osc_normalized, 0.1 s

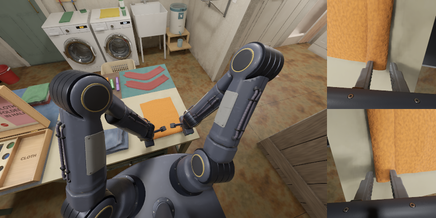R 317 -232 850, 21 0 -98, 98 0 21, 30. L 313 -6 850, 21 0 -98, -98 0 -21, 30. Base. Head -16 56. Camera 41 -21 1556, 54 -16 -83, -28 -96 0

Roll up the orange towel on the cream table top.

[0.004, -0.001, -0.015, 0.000, 0.000, 0.000, 0.46, 0.003, 0.002, -0.016, 0.000, 0.000, 0.000, 0.45, 0.000, 0.000, 0.000, 0.000, 0.000]
